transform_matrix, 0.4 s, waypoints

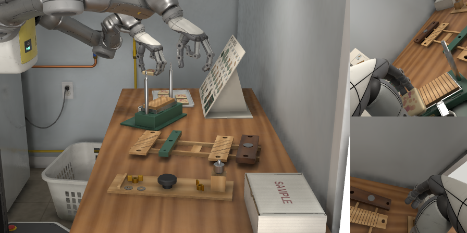R 703 -297 301, 0 0 -100, 86 -51 0, 66, tips 12 10 134, 26 92 136, 7 92 135, -11 44 71. L 551 119 189, 0 1 -100, -89 45 0, 46, tips 13 -19 134, 26 -81 135, 7 -81 135, -11 -47 60. Base. Camera 644 -1862 639, 0 95 -31, 100 0 0
right matrix: 0.509 0.861 0.000 0.703 0.861 -0.509 -0.001 -0.297 -0.001 0.001 -1.000 0.301; gripper: 0.066; thumb: 0.012 0.010 0.134; index: 0.026 0.092 0.136; middle: 0.007 0.092 0.135; ring: -0.011 0.044 0.071
left matrix: -0.450 -0.893 0.002 0.551 -0.893 0.450 0.005 0.119 -0.006 0.001 -1.000 0.189; gripper: 0.046; thumb: 0.013 -0.019 0.134; index: 0.026 -0.081 0.135; middle: 0.007 -0.081 0.135; ring: -0.011 -0.047 0.060
base: 0.000 0.000 0.000

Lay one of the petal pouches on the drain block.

right matrix: 0.508 0.861 0.015 0.703 0.861 -0.508 0.006 -0.297 0.013 0.009 -1.000 0.301; thumb: 0.012 0.009 0.134
left matrix: -0.461 -0.887 -0.001 0.596 -0.887 0.461 0.000 0.085 0.001 0.000 -1.000 0.164; gripper: 0.032; thumb: 0.013 -0.031 0.132; index: 0.025 -0.075 0.134; middle: 0.007 -0.075 0.134
